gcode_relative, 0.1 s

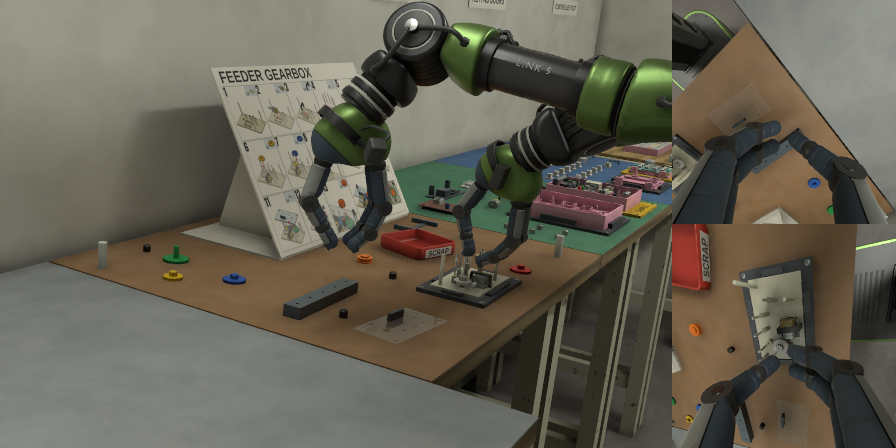R 330 34 67, 25 -1 -97, -97 2 -25, 8, tips 0 -13 146, 12 12 147, -12 12 147. L 406 283 118, 0 0 -100, 71 71 0, 8, tips 0 13 146, 12 -12 146, -12 -12 147. Base. Camera -87 1169 391, 48 -84 -25, -86 -51 9

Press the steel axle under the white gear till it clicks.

T1 G91 G1 X-0.3 Y-0.5 Z-5.2 A0.0 B0.0 C0.0 S8.8
T2 G91 G1 X0.0 Y0.0 Z0.0 A0.0 B0.0 C0.0 S8.1
